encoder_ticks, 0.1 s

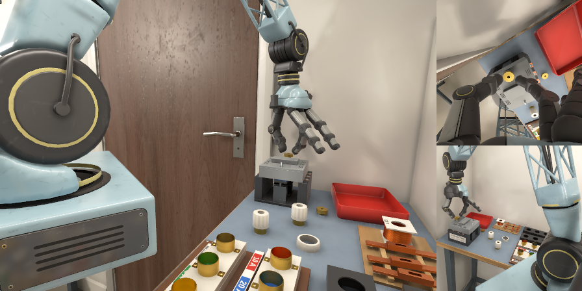R joints -21 21 -14 114 4 43 95, 643 83 144, 6 -3 -100, 0 -100 3, 25, tips 0 -25 176, 30 125 157, 0 23 178, -30 124 157. Torso joints 479. Camera 88 -397 264, 53 83 -17, 84 -54 0
1812,2285,1890,3345,2096,2535,3130,25,0,-25,176,30,125,157,0,23,178,-30,124,157,479

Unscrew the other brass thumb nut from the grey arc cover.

1775,2312,1839,3312,2132,2594,3335,24,0,-25,176,30,125,156,0,23,178,-30,124,157,479
